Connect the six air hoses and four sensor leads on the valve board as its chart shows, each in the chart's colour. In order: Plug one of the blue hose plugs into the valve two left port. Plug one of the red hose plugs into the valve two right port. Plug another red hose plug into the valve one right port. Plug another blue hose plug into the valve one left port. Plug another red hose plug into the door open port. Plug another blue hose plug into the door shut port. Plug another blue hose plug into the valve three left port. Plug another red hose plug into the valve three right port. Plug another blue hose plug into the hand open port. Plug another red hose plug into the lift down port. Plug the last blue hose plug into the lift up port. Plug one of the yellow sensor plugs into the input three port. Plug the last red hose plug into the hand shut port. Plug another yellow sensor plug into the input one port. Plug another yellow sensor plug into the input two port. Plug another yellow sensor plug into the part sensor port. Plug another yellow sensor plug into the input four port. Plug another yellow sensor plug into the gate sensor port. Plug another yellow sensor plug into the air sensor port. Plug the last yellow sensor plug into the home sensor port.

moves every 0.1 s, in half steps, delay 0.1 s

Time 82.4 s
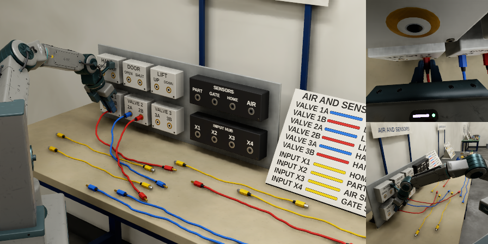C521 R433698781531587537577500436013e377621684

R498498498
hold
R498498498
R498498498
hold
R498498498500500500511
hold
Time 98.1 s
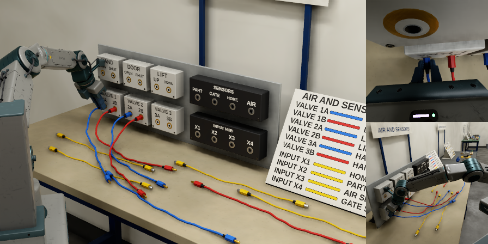C521 R422698789531588537577500436014e379627686

R503500503505500497500
R500500500
R500500498
R498500498
hold
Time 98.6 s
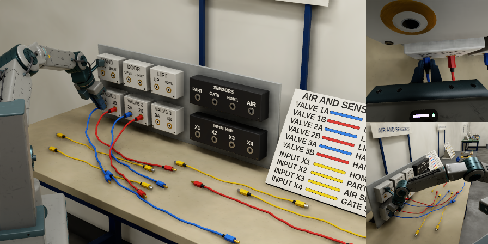C521 R422698789531587538577501436014e378625686

hold
R498498498
R498498498500500500500
hold
R498498498500500500511
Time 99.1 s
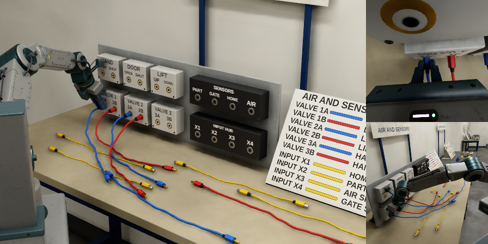C521 R422698789532587539577501436014e378625685

hold
hold
hold
R496490491
R485472476
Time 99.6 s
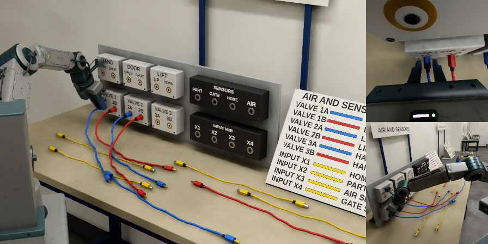C521 R422698789532587539577501436025e377625685

R481456455500506500500
R492454435500516500500
R517466420500526500500e458448458
R548484410500532500500e468460467
R565500406498536500500
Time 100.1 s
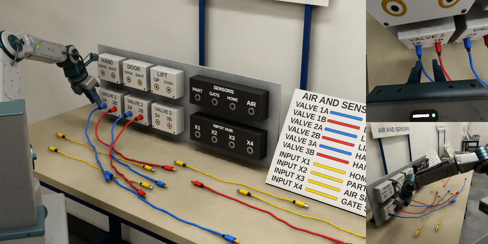C521 R420689776535586536570501429025e369612677

R574506405498538500500
R573508407500538500500
R573508407500538500500
R573508407500538500500
R573508407498538500500
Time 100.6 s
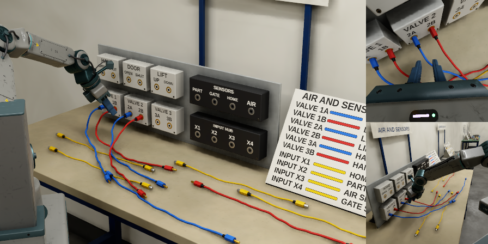C521 R438690751545587522543501410025e366605671

R573508407498538502500
R573508407500538500500
R573508407500538500500
R571508407500538500500
R571508407500538500500
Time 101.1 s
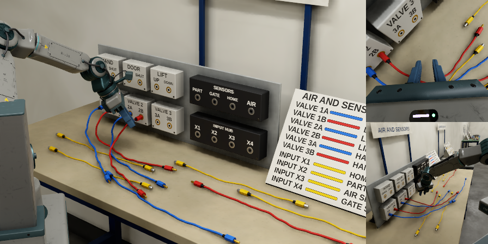C521 R458692727549587505509501400025e369604671

R571506407498536500500
R569508408498536500500
R569512408500538500500e533516519
R566518412500536500500
R560528421500534500500
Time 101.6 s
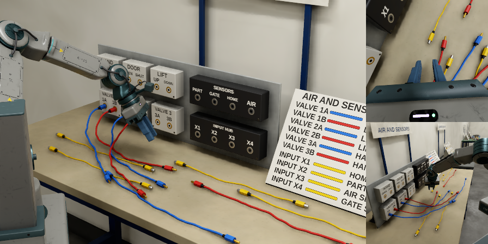C521 R476694702548587488475501403025e377605674

R548536437500528500500
R532538458500522500500
R518528475500514500500
hold
R502502498
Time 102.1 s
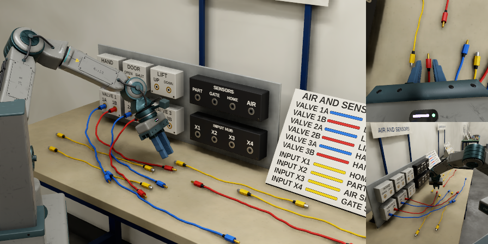C521 R487703688544587478454501411025e386611679

hold
hold
R498520500498502500500
R496538499498504500500
R498542502
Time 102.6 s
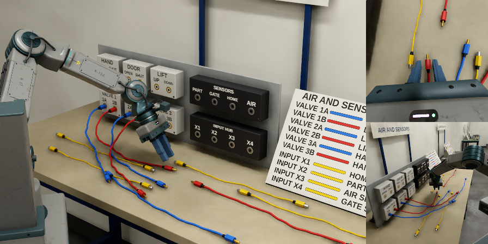C521 R487706687544587476452500412025e386613680

R500532502500502500500
R500526500
R500522500
R500514498
R498506500
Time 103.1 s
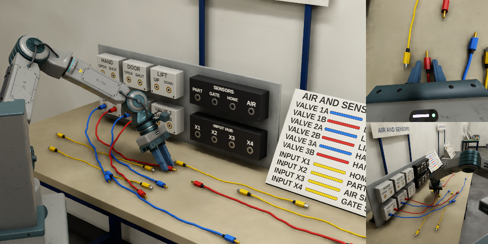C521 R487713688544587475451500413025e387618683

hold
R498502500500500500476
hold
hold
hold
hold
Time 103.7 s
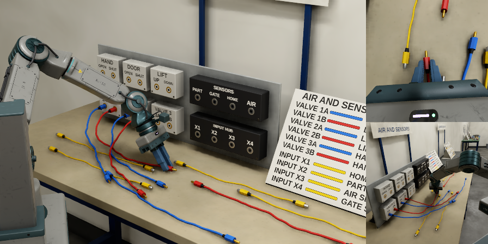C521 R486713687544586475451500413014e387618683

hold
R494476507500496500500
R487452512500490500500
R481440514500480500500
R478444518500472500500
R474448525500468500500
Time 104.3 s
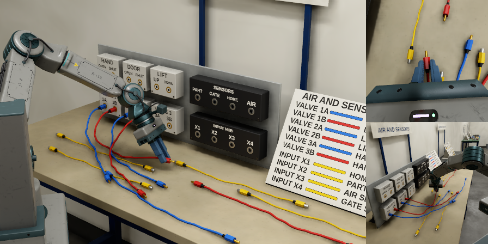C521 R484705689546586479458500409014e384612679

R470450534500464500500
R462454543498462500500
R457456548498462500500
R454460553500462500500
R451462557500460500500
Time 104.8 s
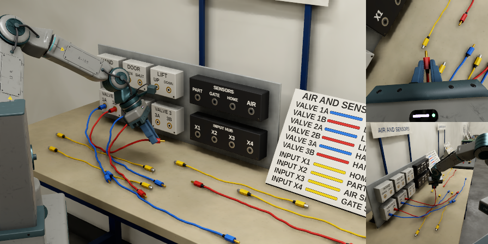C521 R475693699550586494490499401014e377599669

R448462560500460500500
R445460564500460500500
R445458566500460500500
R443458567500460500500
R438456570502460500500
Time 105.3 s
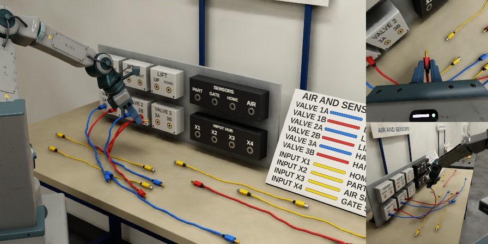C521 R462682715549586513526499404013e373590658

R435454572502460502500
R433450576500460502500
R430450579500462500500
R432452586500464500500
R442456588500464500500e505508513
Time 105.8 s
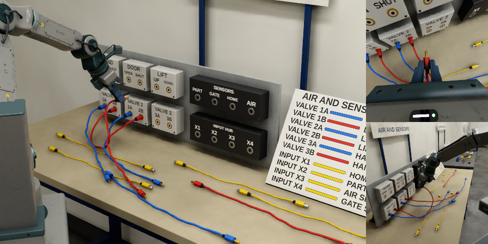C521 R445670735541586530559500419013e374585651

R469474587500470500500e516518530
R495492581500476500500e530526541
R519504565
R526510549502494500500
R517508526
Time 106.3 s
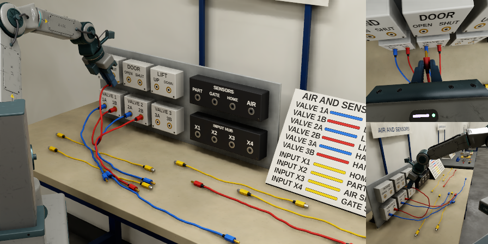C521 R439664756533587538576499435013e379590659

hold
hold
hold
hold
R509500508
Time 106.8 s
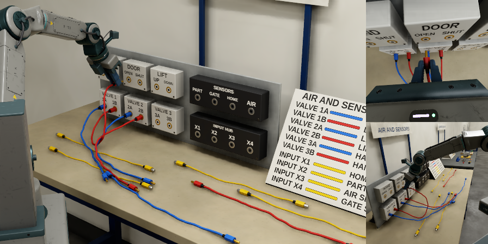C521 R441665759532586539577500436013e381592662

R513502515
R516502520
R517500518
R515498517
R513500515
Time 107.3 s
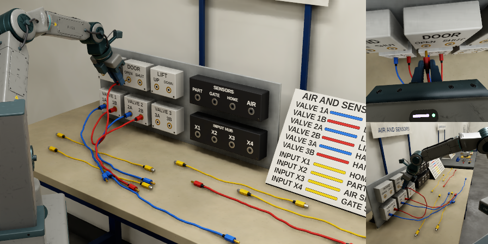C521 R444665763533586539577500436013e383595665

R511502515
R513500515
R515500517
R516500520
R516500520
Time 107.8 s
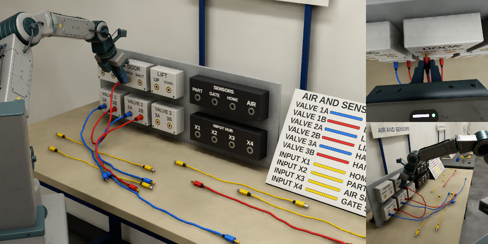C521 R447665767532587538577500436013e386598669

R519500525
hold
hold
R508500510
R503500503
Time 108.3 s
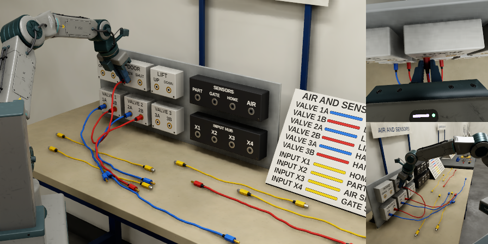C521 R448665768531587537577499436013e388600670

R502500500
R500500498
R498500500
hold
hold
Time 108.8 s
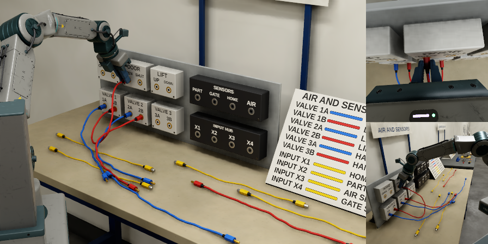C521 R448665768532586539577500436013e387598669

hold
hold
R496500499
hold
hold
R500500500
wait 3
R498500500500500500511
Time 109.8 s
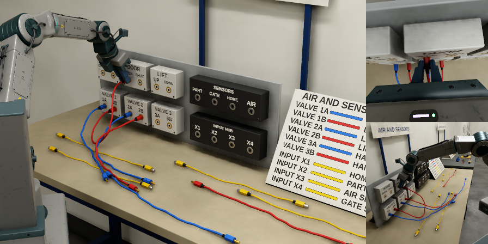C521 R448665768533586539577500436013e387598669

hold
hold
hold
R498492491
R485474476
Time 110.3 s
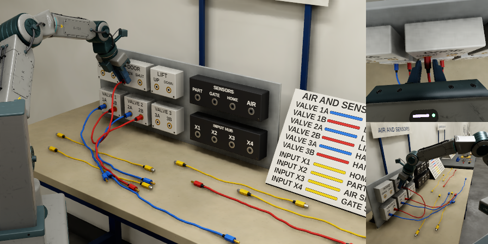C521 R447666768533586539577500436024e387598669

R476462460500504500500
R474468447500514500500
R482484443500526502500
R489496438500534502500
R493506437500538500500
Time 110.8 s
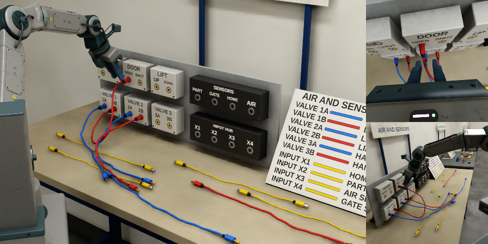C521 R443659757536586536570500429024e380591661

R495514436498540500500
R497518438498540500500
R501520439500540500500
R499524438500540500500
R499526438500540500500
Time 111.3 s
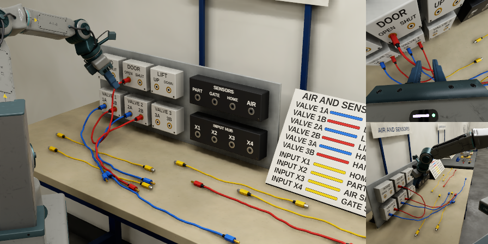C521 R442662741546586521541500409024e368590657

R499528440500540500500
R499530440500540502500
R498532442498540502500
R500532445498540500500
R500534445500540500500
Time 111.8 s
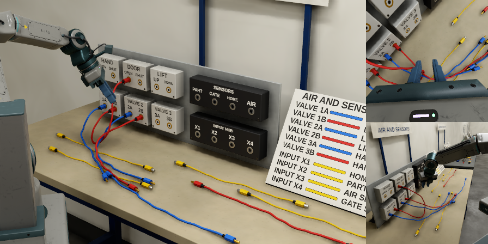C521 R441670725550587503506500400024e359594657

R498536444500540500500
R498534442500540500500
R498534442500538500500e478528516
R498534442500538502500
R498532442500540502500
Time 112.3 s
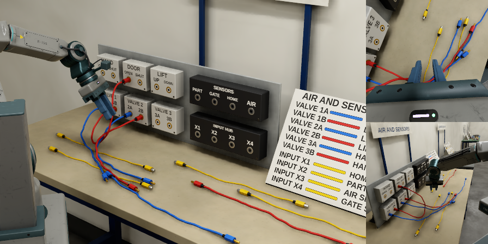C521 R441679710548586485470500405024e353600660

R498532442500540500500
R498530442500540500500
R498530442500540500500
R499530440500540502500
R497530440500540500500
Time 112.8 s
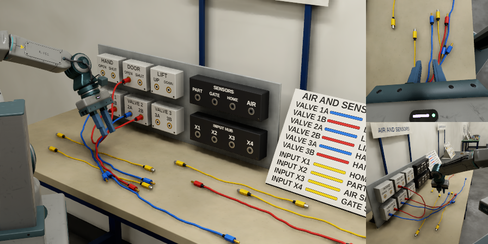C521 R440687694539587469437500422024e350605664

R496530442500540500500
R495532446498538500500
R496532452500536502500
R497532458500532502500
R498534461500532500500
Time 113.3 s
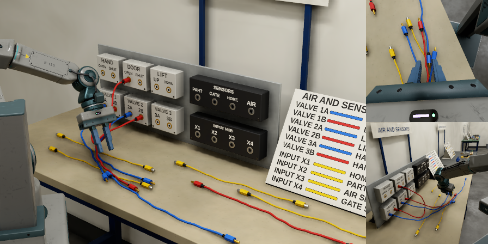C521 R439695680526586457414500449024e352610668

R497534467500528500500
R497526477500522500500
R499516485500514500500
R499508494
hold
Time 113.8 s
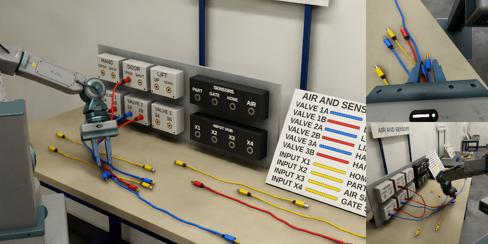C521 R438703672516586452405500469024e354614673

hold
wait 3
R502500500
R504500501
hold
hold
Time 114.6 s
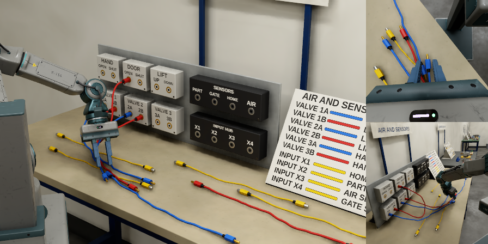C521 R438703672515586452405500469024e355614673

hold
R506510481500500500488
R510522465500498500500
R509530467502496500500
R506530481502496500500
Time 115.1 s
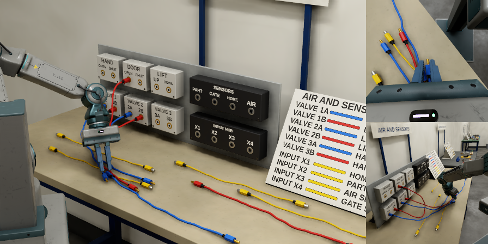C521 R440706668516586452405500468012e356614674

R504530491
R501530496
R500518498
R500506500
hold
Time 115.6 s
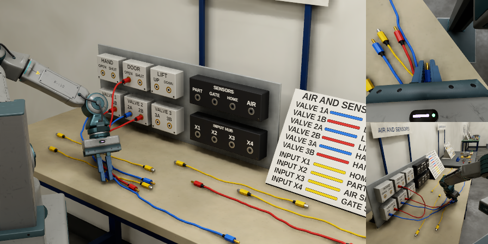C521 R440712666516587453406500467013e357616676

R500500502500498500487
hold
R498502500500500500500
hold
R498500498500502500500
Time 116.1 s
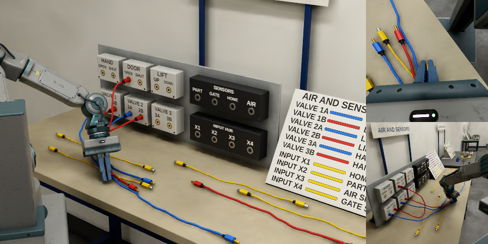C521 R440712666517587453406500467005e357616675

R489492496500508500500
R477486491500514500500
R473494490500516500500
R475506491500514500500
R487508495498510500500
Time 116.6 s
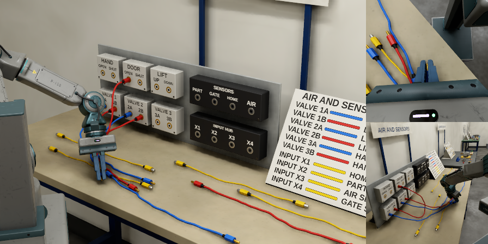C521 R436711664512587452403500476005e355616674

R495504497500504500520
hold
hold
hold
R502496500
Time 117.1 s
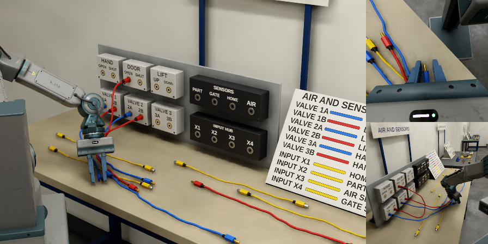C521 R435712664511587452402500478025e354616674

R502482500
R500468502
R495460513e488490487
R493460525
R493474531
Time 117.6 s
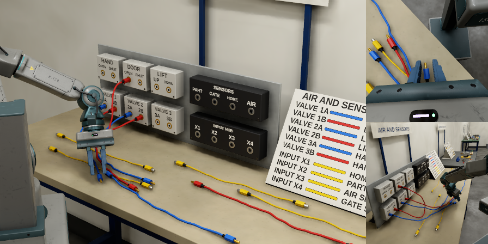C521 R434705666511587452402500478025e353614672

R494488529
R496498518
hold
hold
R503520503500498502500
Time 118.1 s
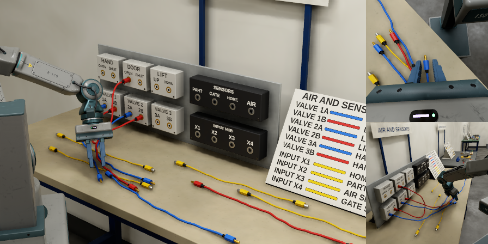C521 R433703670511587451402500478025e352614672

R505538507500494502500
R505540507500494500500
R502532502500494500500
R500526500
R500522500
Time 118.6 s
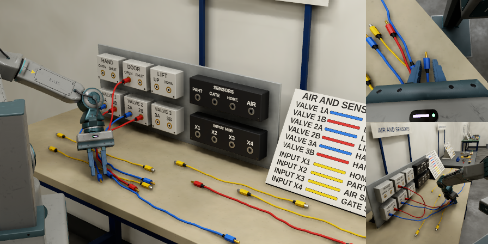C521 R434711671512587452403499474025e353618675

R500514500
hold
R502502500500500500475
hold
hold
